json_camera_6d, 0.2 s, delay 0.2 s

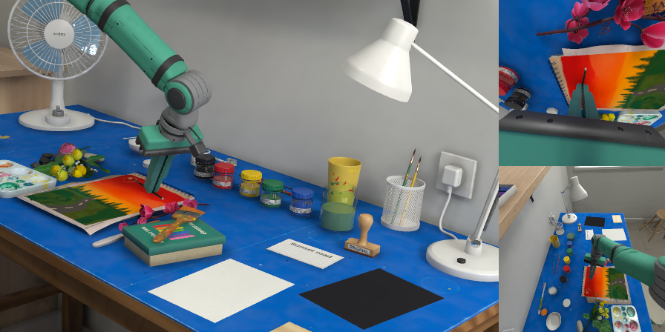R -213 42 1816, -34 69 64, -84 9 -54, 4. Camera 602, 8 -96 -29
{"arm": {"position": [-0.213, 0.042, 1.816], "rotation": [0.429, 0.721, -0.544, -0.838, 0.093, -0.538], "gripper": 0.004}}

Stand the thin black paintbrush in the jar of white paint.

{"arm": {"position": [-0.204, -0.002, 1.814], "rotation": [0.485, 0.665, -0.567, -0.819, 0.119, -0.561], "gripper": 0.000}}
